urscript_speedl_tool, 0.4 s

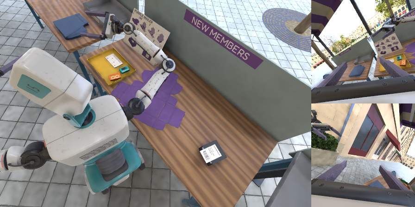R -352 555 826, -99 8 15, 12 -34 93, 128. L -657 557 583, 38 10 92, 83 40 -39, 128. Base. Camera 986, 8 86 50, 100 -10 0

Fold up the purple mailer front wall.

speedl(in_tool([-0.001, 0.002, -0.003, 0.00, 0.00, 0.00]), a=5) # right
rq_move(0) # right
speedl(in_tool([0.000, 0.001, 0.002, 0.00, 0.00, 0.00]), a=5) # left
rq_move(0) # left
set_base([0.001, 0.000, -0.356])
